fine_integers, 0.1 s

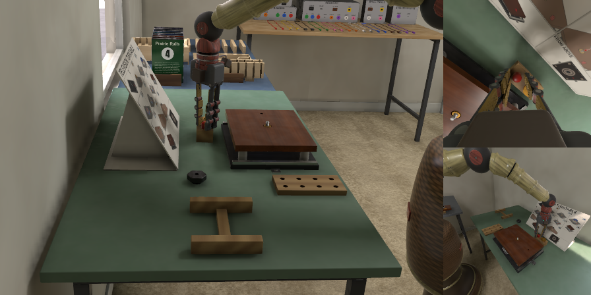R 797 -130 62, 1 0 -100, 91 -42 1, 33. Base. Camera 381 1252 577, 23 -89 -38, -96 -27 4
79735,-13049,6202,26421,16950,111,3295,0,0,0

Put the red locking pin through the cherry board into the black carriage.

79695,-13072,5933,26418,16949,125,3296,-8,2,-1
